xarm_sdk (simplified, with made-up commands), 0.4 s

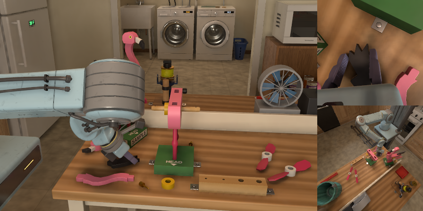R 421 283 18, 48 38 -79, 62 -78 0, 46. Base. Camera 596 -534 518, -11 92 -37, 99 11 -1
arm.set_servo_cartesian([420.7, 282.8, 17.9, -179.9, -37.9, 38.3])
arm.set_gripper_position(538)
base.move(0.0, 0.0, 0.0)

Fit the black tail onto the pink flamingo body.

arm.set_servo_cartesian([420.3, 285.8, 15.9, -179.8, -37.9, 38.3])
arm.set_gripper_position(529)
